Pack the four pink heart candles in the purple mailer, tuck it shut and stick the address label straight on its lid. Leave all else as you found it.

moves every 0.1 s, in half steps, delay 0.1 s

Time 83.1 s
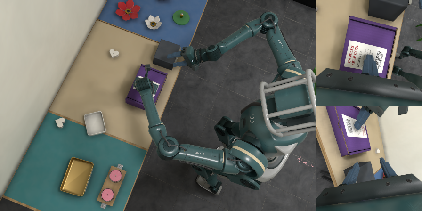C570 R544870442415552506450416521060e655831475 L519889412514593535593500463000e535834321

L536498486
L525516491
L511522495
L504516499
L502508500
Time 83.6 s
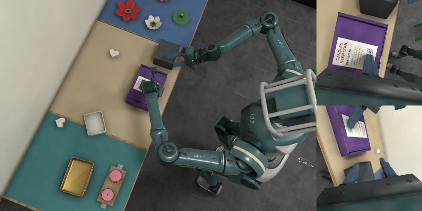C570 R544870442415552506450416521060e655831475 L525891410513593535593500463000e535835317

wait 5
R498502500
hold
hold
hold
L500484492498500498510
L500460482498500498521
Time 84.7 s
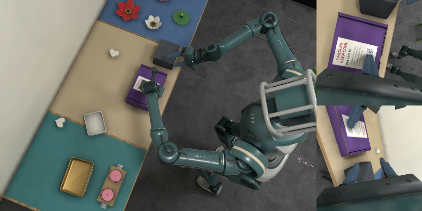C570 R544870442415552506450416521060e655831475 L525890409514593535593500463001e535834317

L491444461
R500498500 L482448438500500500525
L475450424
L473452414500500500522
L474454411e512482422
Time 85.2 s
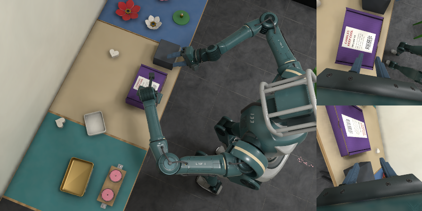C570 R544870442415552506450416521060e655831475 L520876392514593535593500464044e535829301

L475456413500502500516e515484427
L477460421
L480468435
L488482464
hold
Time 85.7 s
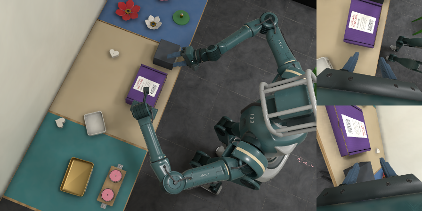C570 R544870442415552506450416520060e655831475 L514866373514593535593500463060e538827287

hold
L500502500
hold
hold
hold
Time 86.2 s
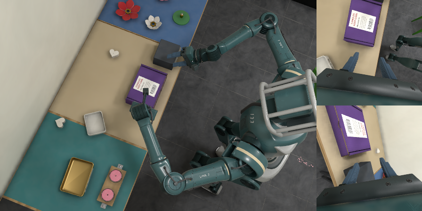C570 R544870442415552506450416521060e655831475 L514866373514593535593500463060e538827287

hold
hold
hold
hold
hold
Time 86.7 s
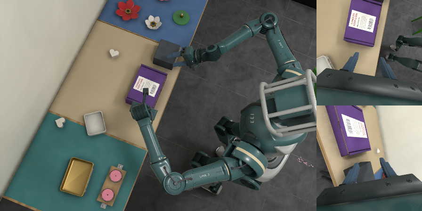C570 R544870442415552506450416521060e655831475 L514866373514593535593500463060e538827287

hold
hold
hold
hold
hold
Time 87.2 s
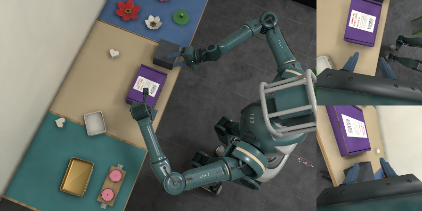C570 R544870442415552506450416521060e655831475 L514866373514593535593500463060e538827287

done
